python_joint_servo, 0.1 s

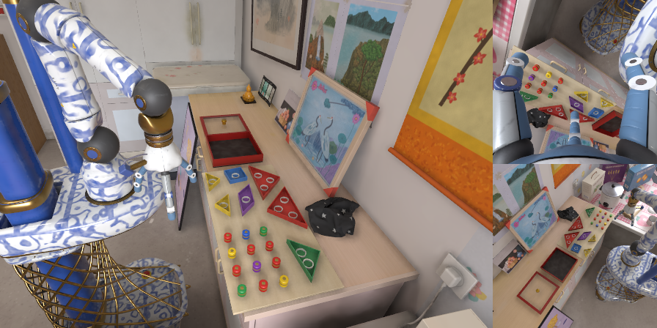R joints 15 -9 -36 125 -6 63 -138, 231 -243 257, 0 0 -100, 0 100 0, 142, tips 0 -82 147, 71 41 147, -71 41 147. Torso joints 524. Base. Camera 227 -815 723, 29 77 -56, 95 -32 4
arm.servo_j([0.256, -0.166, -0.633, 2.174, -0.109, 1.104, -2.404])
arm.gripper.move(0.142)
arm.move_thumb(0.000, -0.082, 0.147)
arm.move_index(0.071, 0.041, 0.147)
arm.move_middle(-0.071, 0.041, 0.147)
torso.move(0.524)
base.move(0.000, 0.000, 0.000)

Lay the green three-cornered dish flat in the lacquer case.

arm.servo_j([0.257, -0.167, -0.635, 2.175, -0.109, 1.103, -2.407])
base.move(0.034, 0.011, -0.039)
